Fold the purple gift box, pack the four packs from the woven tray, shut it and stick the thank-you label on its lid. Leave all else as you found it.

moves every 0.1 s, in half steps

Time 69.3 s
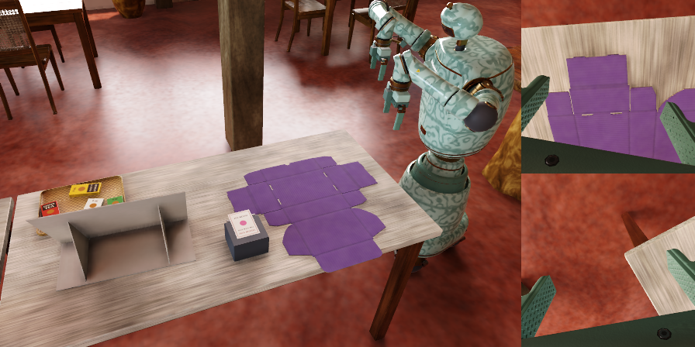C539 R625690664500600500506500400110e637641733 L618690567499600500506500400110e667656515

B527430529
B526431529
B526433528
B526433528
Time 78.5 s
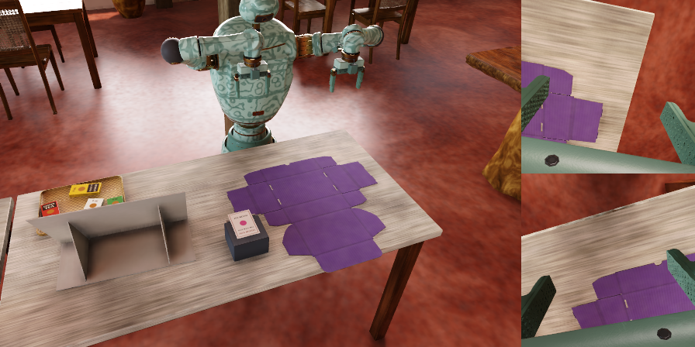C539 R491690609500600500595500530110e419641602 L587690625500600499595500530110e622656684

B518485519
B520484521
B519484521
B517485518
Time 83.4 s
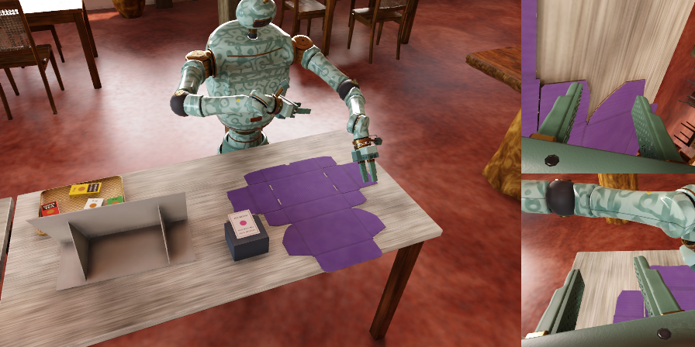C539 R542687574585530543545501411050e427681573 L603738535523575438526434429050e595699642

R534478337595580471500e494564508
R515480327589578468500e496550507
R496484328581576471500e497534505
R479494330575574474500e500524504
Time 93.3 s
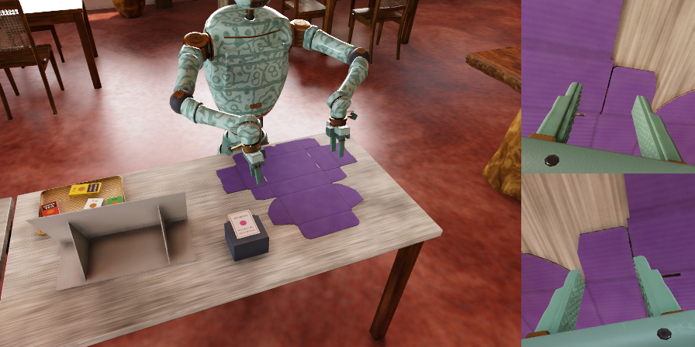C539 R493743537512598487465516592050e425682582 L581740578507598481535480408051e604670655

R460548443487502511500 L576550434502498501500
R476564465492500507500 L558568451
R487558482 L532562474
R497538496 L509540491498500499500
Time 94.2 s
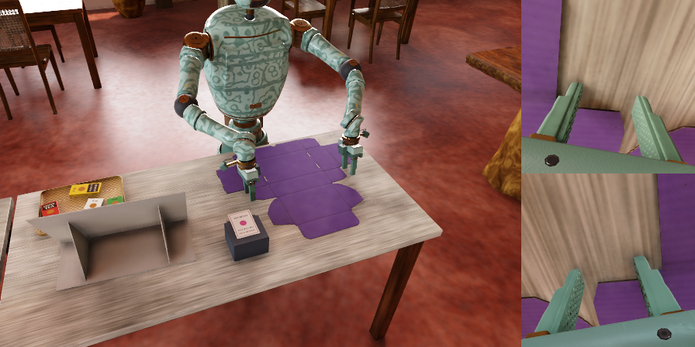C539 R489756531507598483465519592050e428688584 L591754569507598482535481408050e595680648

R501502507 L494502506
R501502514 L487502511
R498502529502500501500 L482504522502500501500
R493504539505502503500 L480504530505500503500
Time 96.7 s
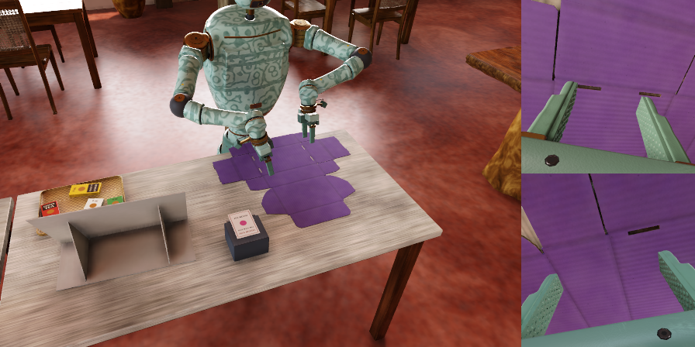C539 R507747565523597504466504594095e425687584 L550744613508597479534478409060e606671659

R561498551511498483500 L407496577492500498500
R561496551511498483500 L409496578494500499500
R559496547510498485500 L415498575495500497500
R535498528506500492500 L448498547496500498500
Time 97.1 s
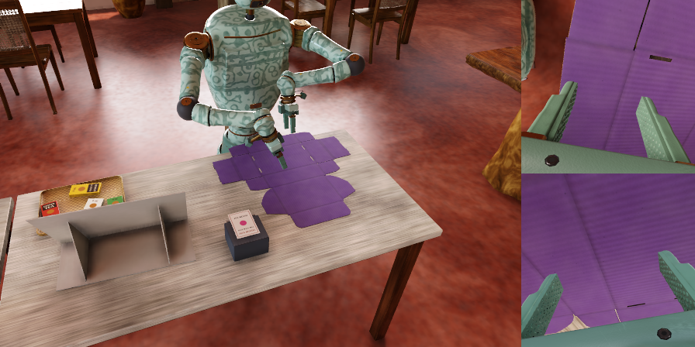C539 R520746575534593512465501594095e431691585 L531743629510596473534471410060e595674647

R512498511502500496500
hold
L500500500
R498500499
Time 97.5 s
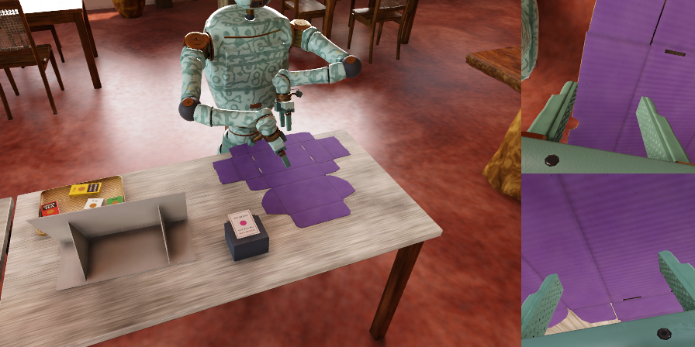C539 R522746577535593513465500594095e431692585 L529743631510596473534471411060e593674645

hold
L499500502
L497500501
hold
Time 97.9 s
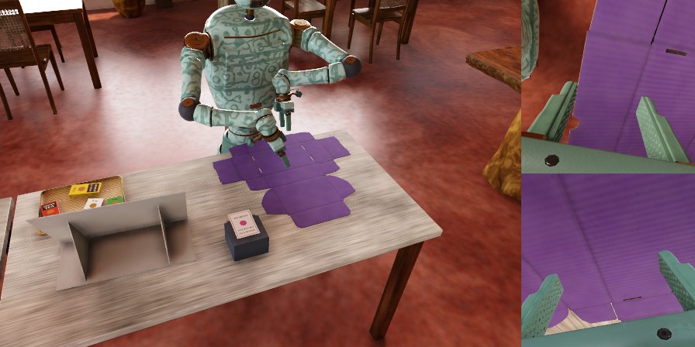C539 R522746576535593513465500594095e431692585 L528743631510596473534471410060e593674645

hold
hold
R501528503 L500524500496500498500
R500554504 L500548500493500496500
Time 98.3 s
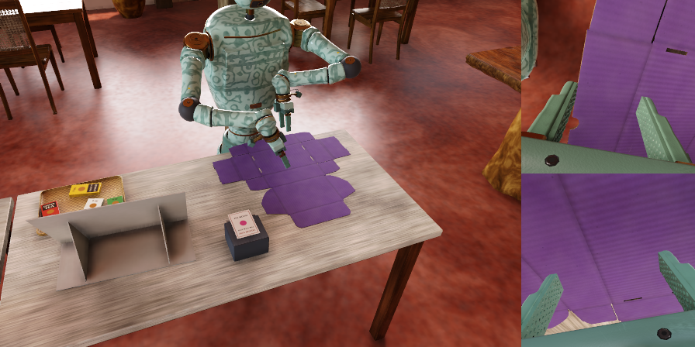C539 R522748577535593513465500594095e432693586 L528745631510595472534470411060e592676645

R498554504 L498558499490500497500
R500536500 L499552497490500497500
R500518500 L503534490
R499506502 L507508483
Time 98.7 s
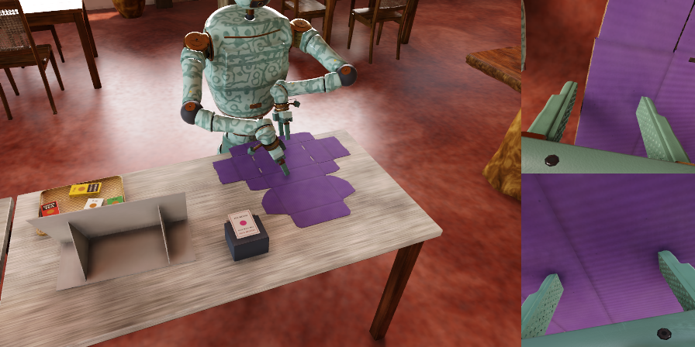C539 R522756577535593513465500593095e432697588 L528756630513593467533464413060e590684646

L506486485
L503470490502500501500
L504458488502500501500
L508454481502500501500
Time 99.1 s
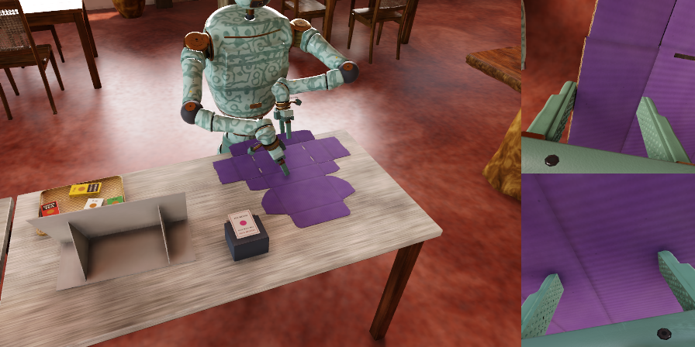C539 R522756577535593513465500594094e432697588 L529751628512594468533466412061e592680646

L511452472504500502500
L512452461504500502500
L515456451504500502500
L518462444505498503500
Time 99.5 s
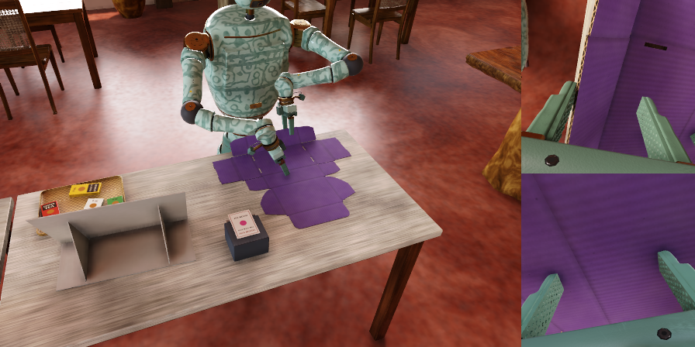C539 R522756577535593513465500594094e432697588 L532741621511596473533471410061e595671646

L520472441505498503500
L523482440505500503500
L522494441505500503500
L522504441505498503500
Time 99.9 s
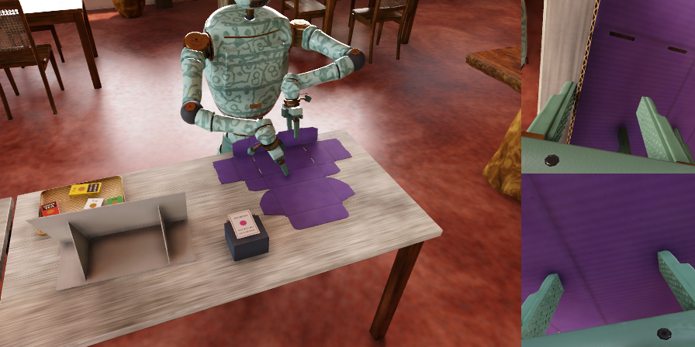C539 R521756577535593513465500594094e432697588 L536737610508597478534477409060e597667647

L521514448505498503500
L518522453505500503500
L514526465504500502500
L511526474502500501500
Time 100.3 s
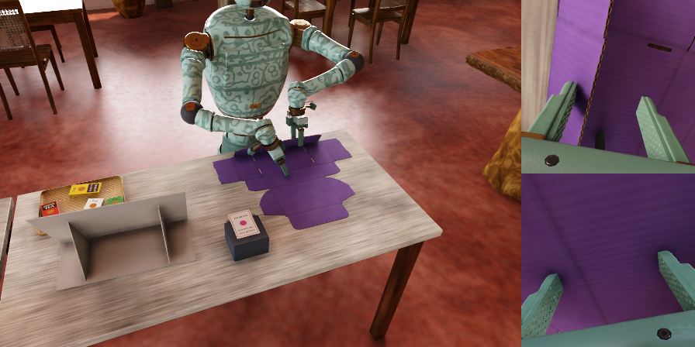C539 R521756577535593513465500594094e432697588 L539741600506598483535482408060e596670646

L508520481
L506514489500500500500
L503508495
L500504500
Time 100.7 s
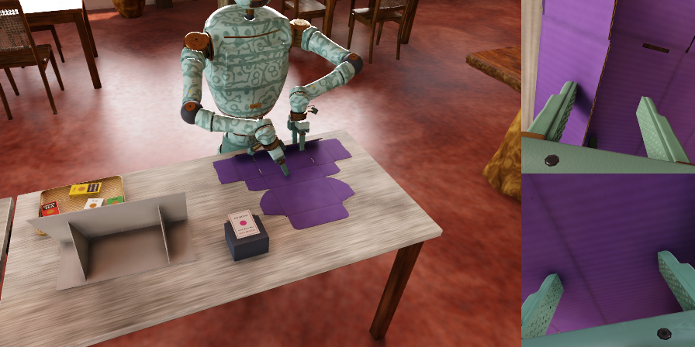C539 R521756577535593513465500594094e432697588 L540744598505599485535484408060e595672646

L496490516503500499500
L488476535506500501500
L482472551
L480480568500500500503
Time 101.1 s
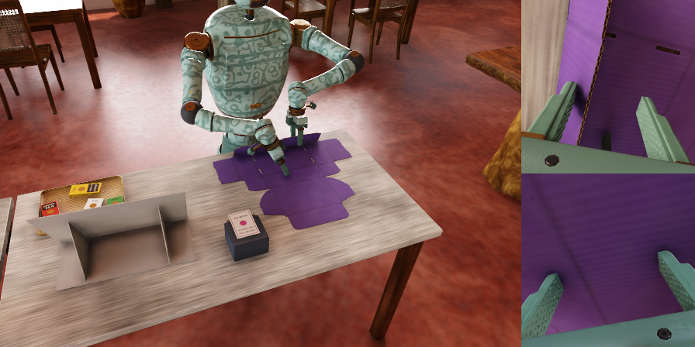C539 R522756577535593513465500594094e432697588 L538740604505599487534486407060e596669647

L495496595502500501500
L513508611504500502500
L515508578
L506502531504500500500
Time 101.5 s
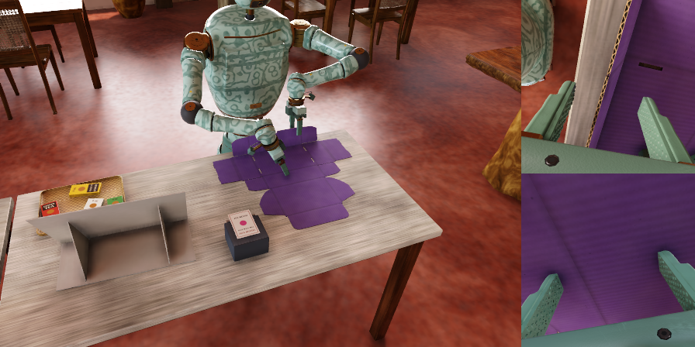C539 R522756577535593513465500594094e432697588 L539740623504599487535487407063e603669654

hold
hold
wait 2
L501500503
hold
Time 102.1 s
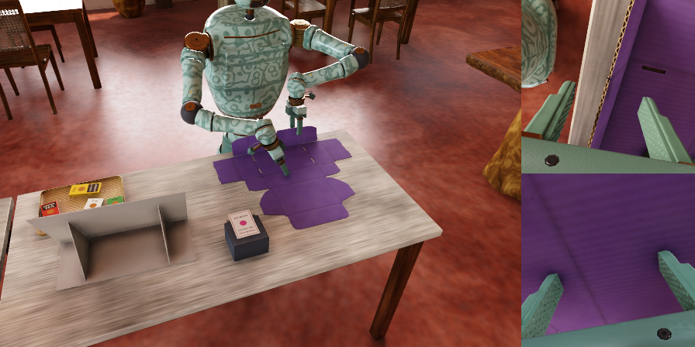C539 R522756577535593514465500594094e432697588 L539740623504599489535489407063e603668654

L502500501
hold
hold
hold
L552506509496502498500
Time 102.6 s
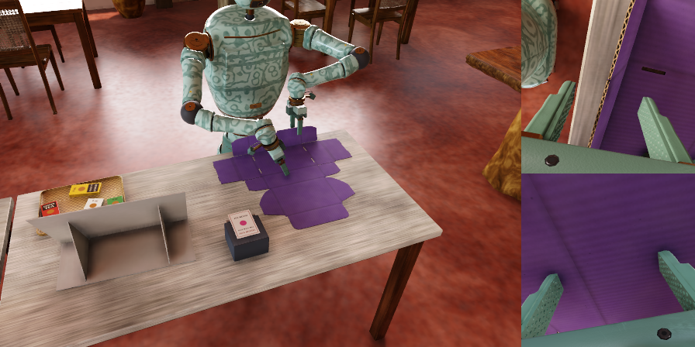C539 R522756577535593514465500594094e432697588 L540740623504599489535489407063e603668654

L600518517492504498500
L597540513482504495500
L570554501477504492492
R500506500 L540538480480502491500
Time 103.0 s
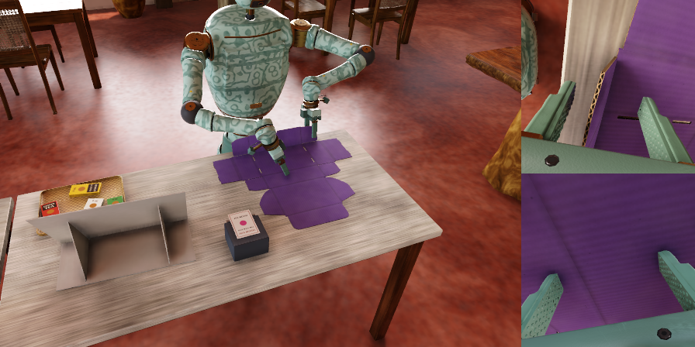C539 R522756577535593514465500593094e432697588 L558748625507597478531477408055e613674673

L522512467487500495481
L513504462
L510504460
L505506453508500502500
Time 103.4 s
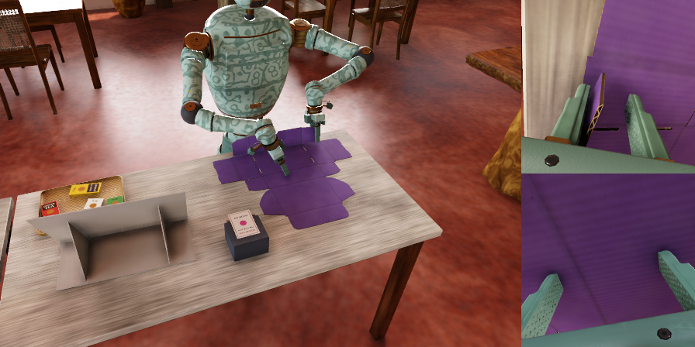C539 R522756577535593514465500594095e432697588 L562750619509596473531472409036e613675672

L497506442516500504500
L479506437523500508500
L461504441527500510500
L446502453527500510500
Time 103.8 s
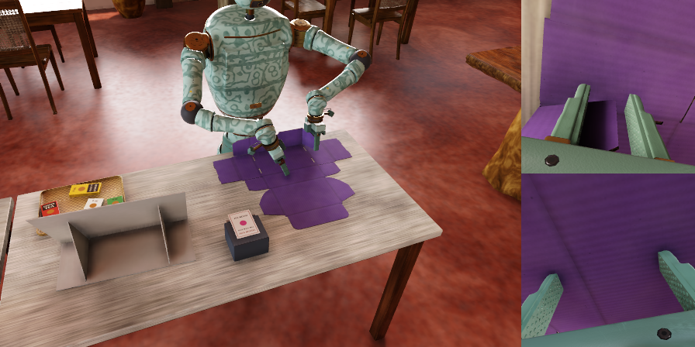C539 R522756577535593514465500594095e432697588 L558752605504599489532489406036e605674658

L436502471523500508500
L432502491513500505500
L434500510
L441500530
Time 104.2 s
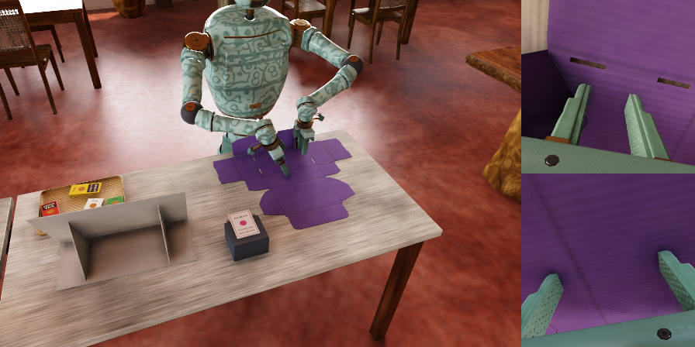C539 R522756577535593514465500594095e433697588 L544752602500600501532500405036e595675647

L451498537
L471498525
L496498507
L535502478
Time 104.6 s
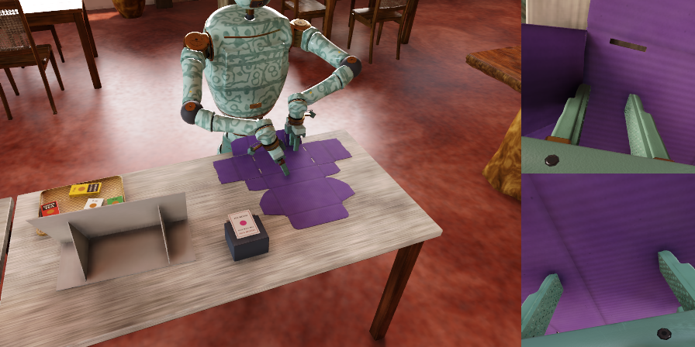C539 R522756577535593514465500593095e433697588 L537752607500600500532500405036e594675646

L568504457
L582502473494500499500
L586498500484500496500
L584488522475500491500
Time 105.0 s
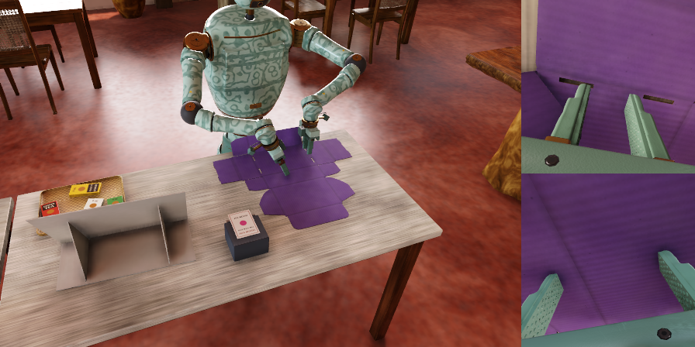C539 R522756577535593514465500594095e432697588 L554752602501600495532495405036e601675654

L577478525473496490534
L553480503484476496500
L527484476498454504500
L513486462505444507500e487482473
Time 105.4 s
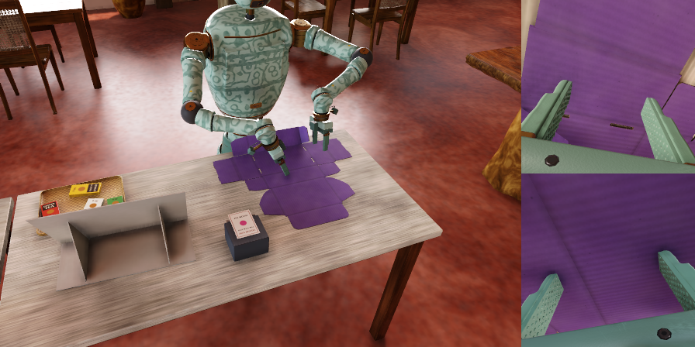C539 R522756577535593514465500594095e432697588 L566748603506599484548483414070e608672663

L511484463507442508500
L513484464506442510500
L513484464504442509500
L513484462504442509500
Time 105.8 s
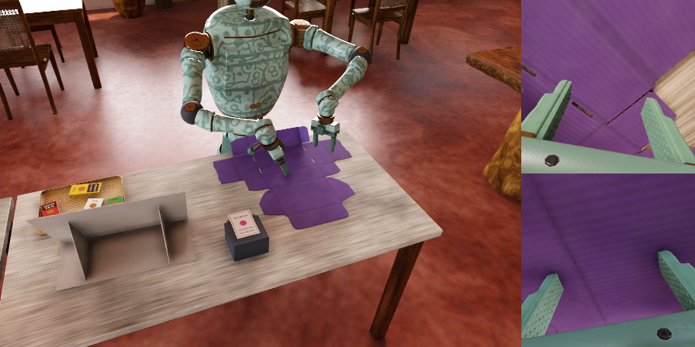C539 R522756577535593514465500594095e432697588 L568745595504599491581491442070e605669657

L513484462504444509500
L512484461504444509500
L511486463505444507500
L511488463505444507500
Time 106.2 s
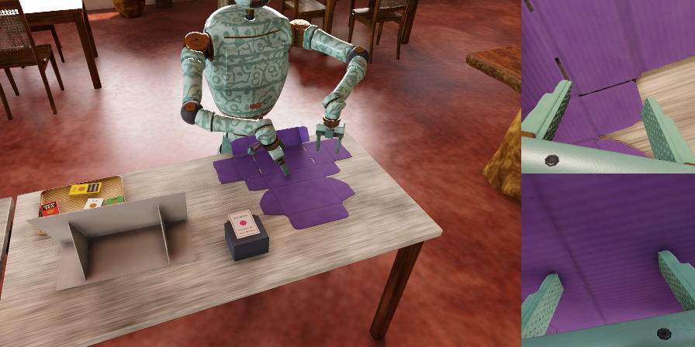C539 R522756577535593514465500593095e432697588 L571741587500600495598499481070e601667652

L512492461504442509500
L513500462504442509500
L513512466504448509500
L510544476502464505500
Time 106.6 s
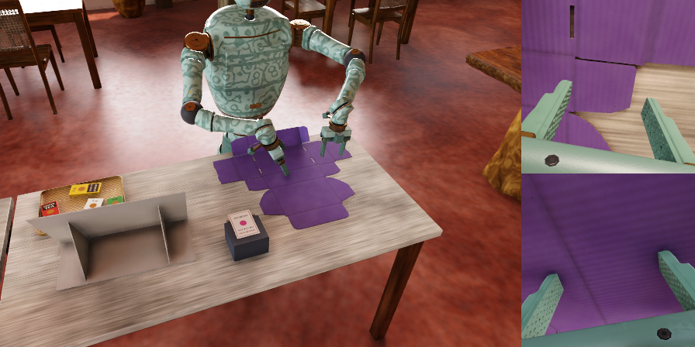C539 R522756577535593514465500593095e432697588 L573742579494600498597506523070e596668646

L508574489501480503500
L505570498
L502544501
L500522500
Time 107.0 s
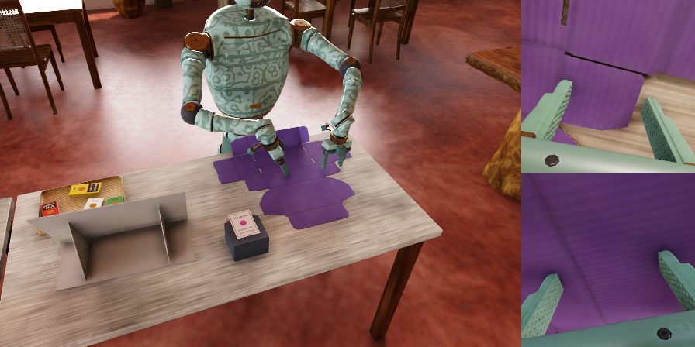C539 R522756577535593514465500594095e432697588 L575754577493600498594507532070e593676645

hold
hold
L493502496
L486498493
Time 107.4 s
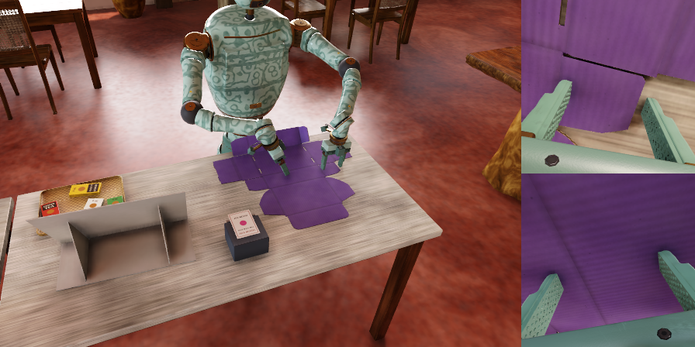C539 R522756577535593514465500594095e433697588 L575755577494600498594506532070e592676644

L486498493e495494493
L492498498e497492496
L494496499
L494492499
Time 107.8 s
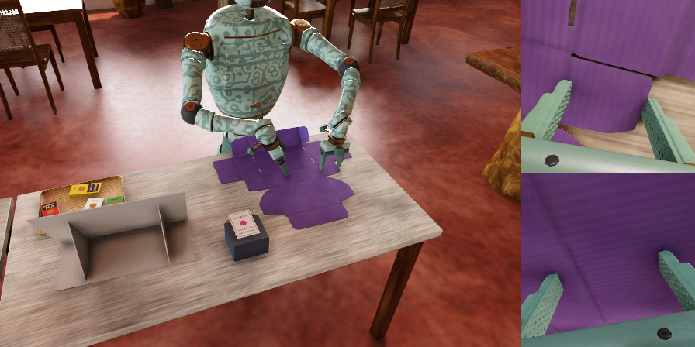C539 R522756577535593513465500594095e432697588 L573754576494600498594506532071e591675643

L492486498
L492476498
L488468496
L486466497
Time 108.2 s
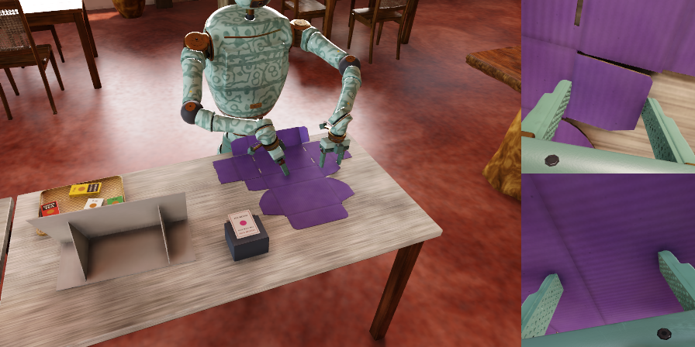C539 R521756577535593513465500594095e432697588 L572750576494600498595506532071e592673643

L482466495
L484470496498500504500
L509486505493500517500
L534506513491500529500
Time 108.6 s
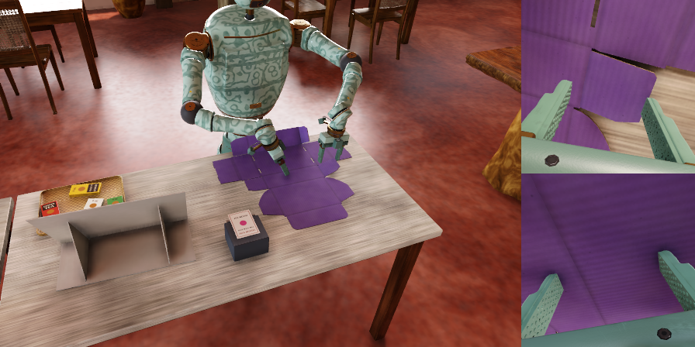C539 R521756577535593514465500593095e433697588 L571744575489599496594511532070e594670645

L534524513490500536500
L517530507487500536500
L504522502486500535500
L498510499487500534500
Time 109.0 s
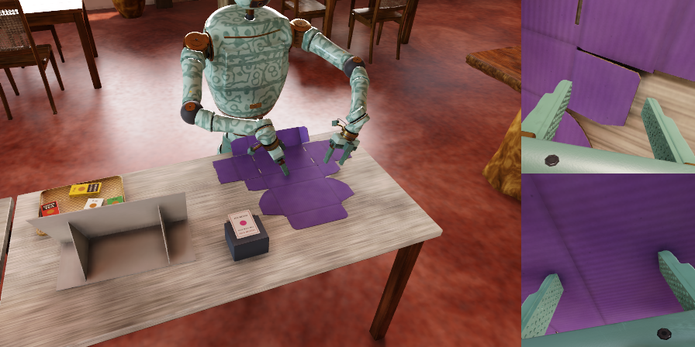C539 R521756577535593514465500593095e432697588 L575750577464592488588538530070e600679653

L487502495493500521500
L479498493
L480488494
L487478495
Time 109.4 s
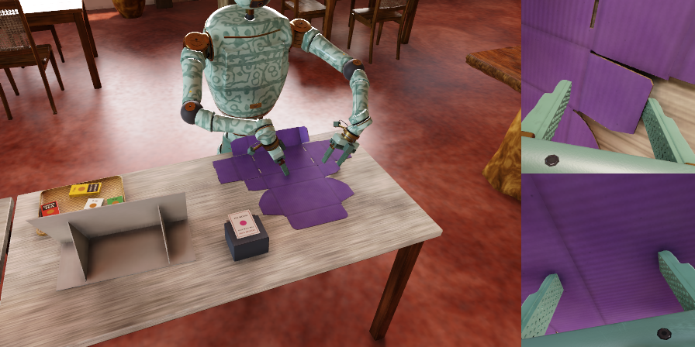C539 R521756577535593514464500593095e432697588 L573749576456588486584547528070e599681654

L483470493500500496500
L475466491504500488500
L467466489506500485500
L459470487506500485493e485462472
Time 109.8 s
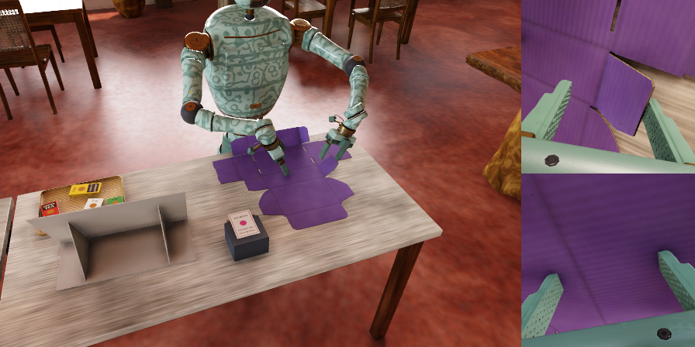C539 R521756577535593514464500593095e433697588 L568742575462592488587540529070e599676651

L456474486505500487500
L454480485505500487492
L457488484
L457496486501500498492
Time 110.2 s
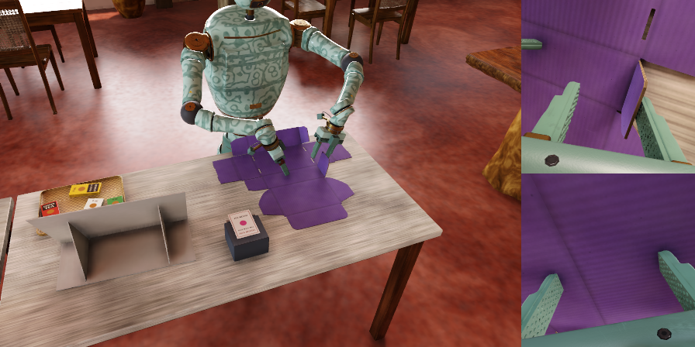C539 R521756577535593514464500593095e432697588 L558738571470595490590531531055e594671645

L461506488
L462514487500500500493
L465524488
L469530490
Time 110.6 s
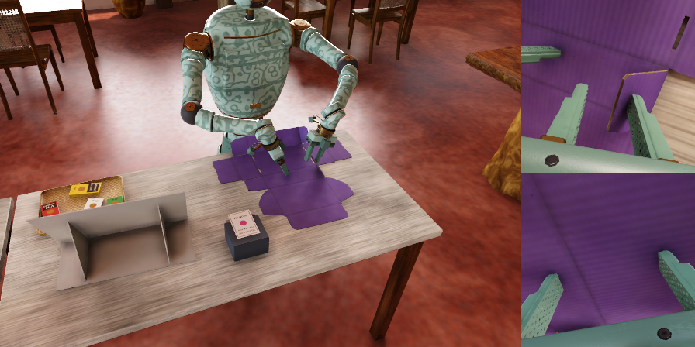C539 R521756577535593514464500593095e432697588 L551740569471595491590531531041e588673641

L474536493
L479538493
L485536494
L490534497
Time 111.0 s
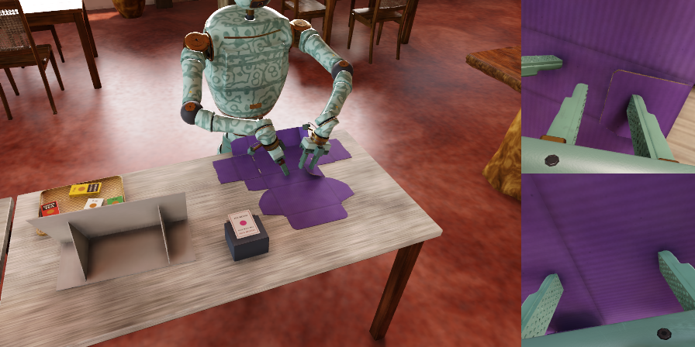C539 R521756577535593514464500593095e432697588 L545749567470595491590531531041e583678638

L496520500
L499502502499500497500
L509478505504500488500
L521456507507500479500
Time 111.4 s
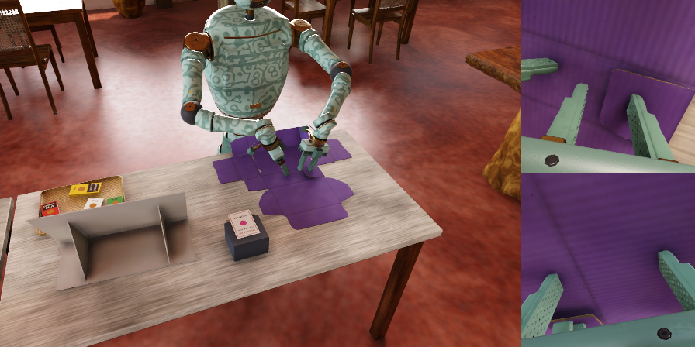C539 R521756577535593514464500593095e432697588 L546749567474596491591527531041e583677638

L539452512511500472500
L555458516512502468500e497448489
L576452506511502472500e502450496
L584448495507500479500
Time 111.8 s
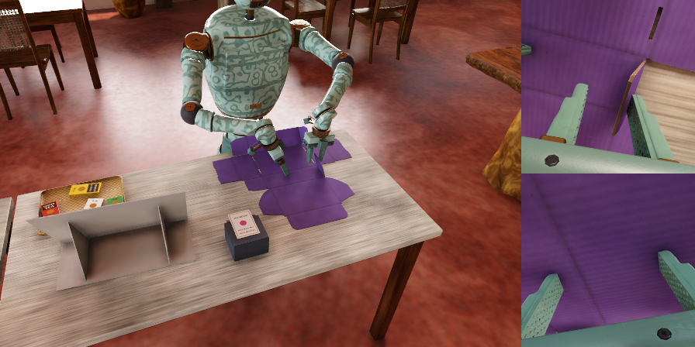C539 R521756577535593514464500593095e432697588 L557739569495600498595505531041e583666636

L560464493
L522486498502500496500
hold
hold
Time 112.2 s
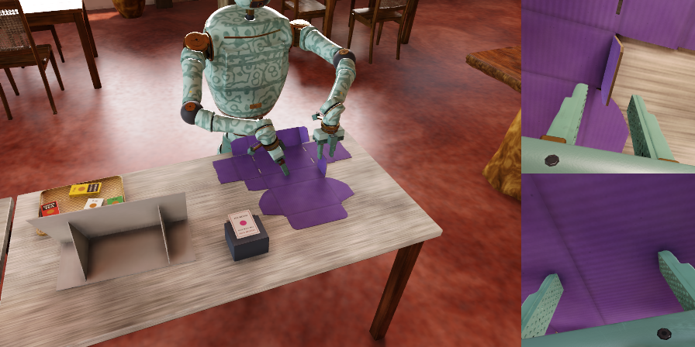C539 R521756577535593514464500593095e432697588 L565735568500600500595500532041e584664636

hold
hold
L481494531490500497540
L462486563480500494540
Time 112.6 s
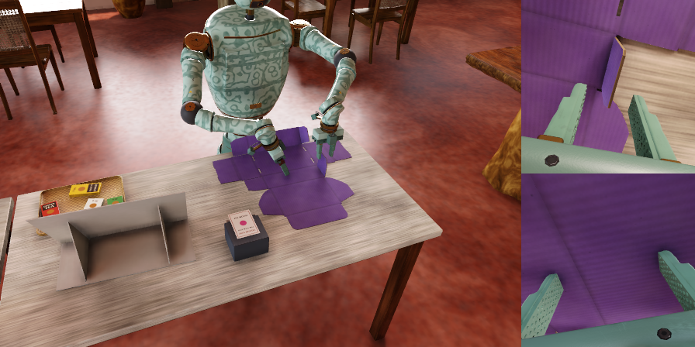C539 R521756577535593514464500593095e432697588 L563734571501600497595500532058e586662638

L451480585475500491540
L445480591473500490529
L440482600471500491500
L439486601472500492500
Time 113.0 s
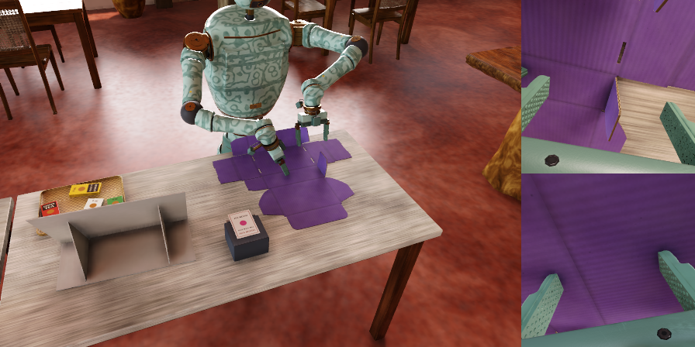C539 R521756577535593514464500593095e432697588 L552730590508597476595500532110e598654648

L444506593474502493500
L457542568480502494500
L473578542488500496500
L489600517
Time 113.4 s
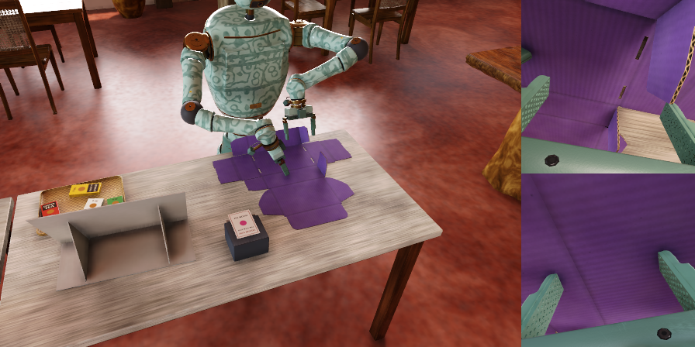C539 R521756577535593514464500593095e432697588 L543738604513592462595500531110e597658647

L499592497
L507556479
L512524465
L512518456e494506494
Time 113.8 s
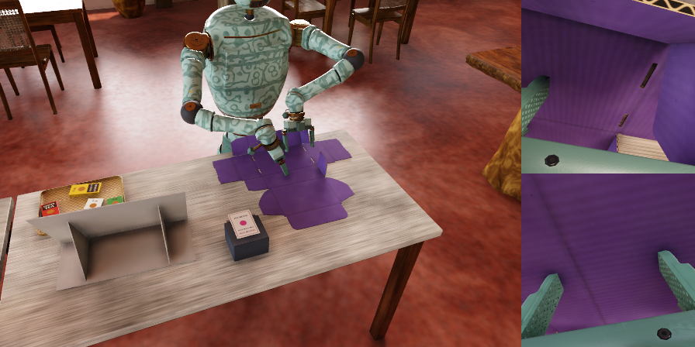C539 R521756577535593513464500593094e433697588 L543750601513592463595499531110e595667645

L511518458e494508494
L509514471e498510499
L503514486498498504500
L500518500508498506500
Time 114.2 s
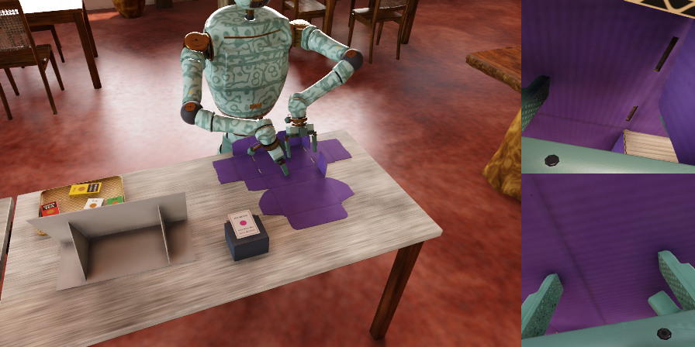C539 R521756577535593514464500593095e432697588 L545752595513592464595498531110e594667644

R502496501 L495522509511500508500
R501472503
R489438503 L499512506498498504500
R465406506
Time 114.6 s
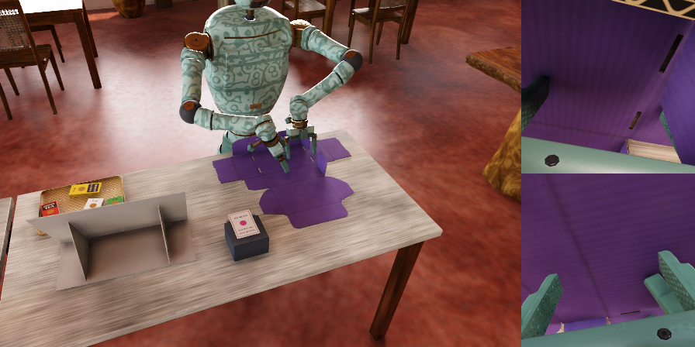C539 R521753577535593513465500593095e431694586 L545754595510595471595499530110e593667643

R439396513500500504467
R420410528497502510500
R404438544495502518500
R390468557493502526500
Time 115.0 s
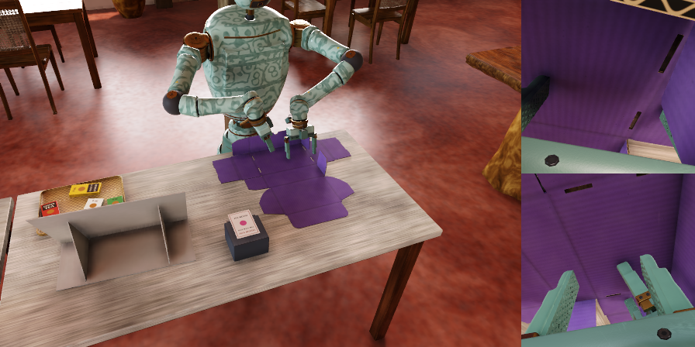C539 R505732583530595510466501594062e416682583 L545754595510595471595499530110e593667644

R385494563490502531500
R383510567489504533500
R394532559486504531500
R419562545477504522500
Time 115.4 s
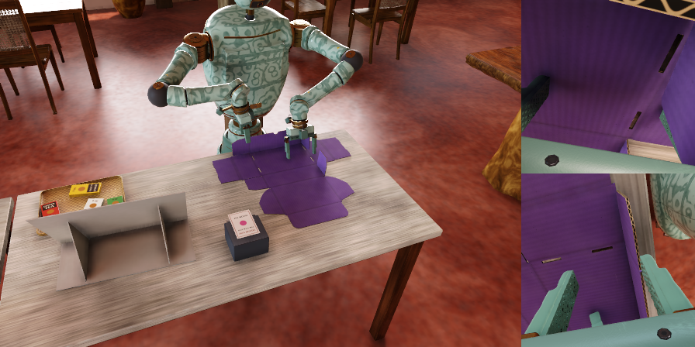C539 R481733596509600500468503595062e404676585 L545754595510595471595499530110e593667644

R451584524470504509500
R477592501465502497500
R496574482470500493493
R507538470480500494500
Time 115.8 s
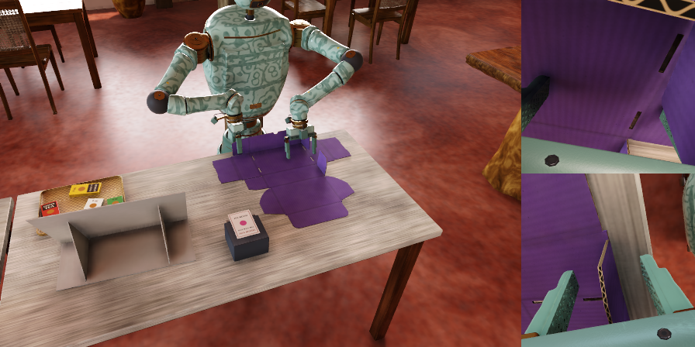C539 R475751597508597477470525592055e402687589 L545754595510595471595499530110e593667644

R512510461488500496481
R513502462
R519504460502500501500
R531502458512500504500
